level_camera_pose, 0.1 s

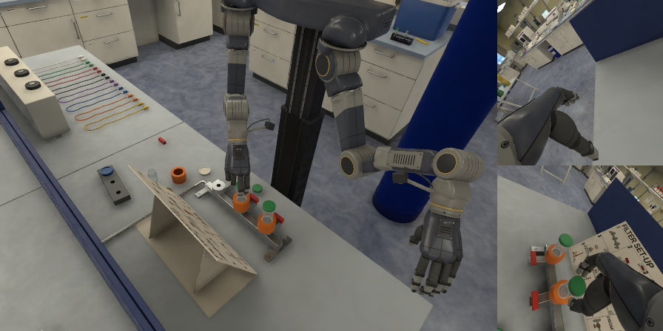R 11 717 679, 0 100 0, 8 0 -100, 50, tips 15 14 124, 24 79 125, 6 79 126, -10 40 66, -21 39 59. L 402 612 349, 1 100 0, 27 0 96, 96, tips 15 12 123, 21 -106 124, 4 -106 125, -13 -107 122, -28 -104 102. Base. Camera 895, 3 68 73, 100 -4 0
R503679420500600500508500400050t500500500i500500500m500500500r500500500l500500500 L600653337501600500527500596096t500500500i500500500m500500500r500500500l500500500 B500500500

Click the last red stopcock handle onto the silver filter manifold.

R503675420500600500507500400050r500500499
